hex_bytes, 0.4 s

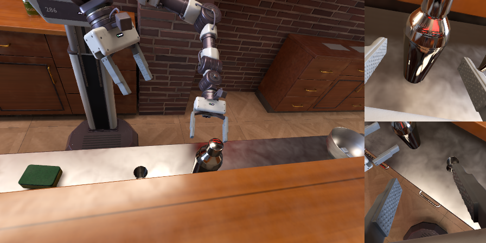R -61 294 388, 52 79 -32, -52 0 -86, 72. L 175 474 395, -3 30 -95, -100 0 3, 104. Camera 632, 13 72 68, 98 -17 0

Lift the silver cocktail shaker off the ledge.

8018048048008008004EC684805B6E800800800000
